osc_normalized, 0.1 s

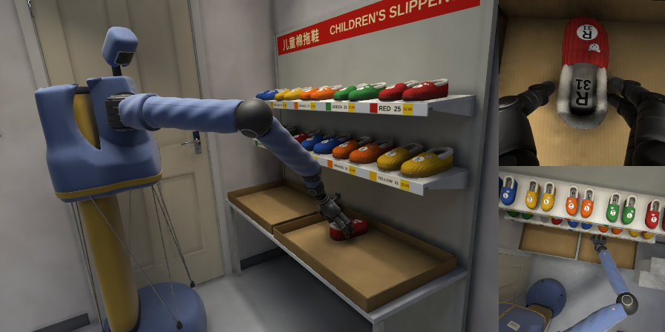R 914 -422 52, 49 4 -87, 9 -100 0, 90, tips 0 -57 177, 15 55 178, -15 56 178. Base. Camera 171 -1548 729, 27 93 -26, 95 -31 -9

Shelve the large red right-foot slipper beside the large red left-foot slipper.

[0.000, 0.000, 0.000, 0.000, 0.000, 0.000, 0.05, 0.000, 0.050, 0.000, 0.000, -0.050, 0.000, 0.000, -0.050, 0.000, 0.000, 0.000, 0.000]
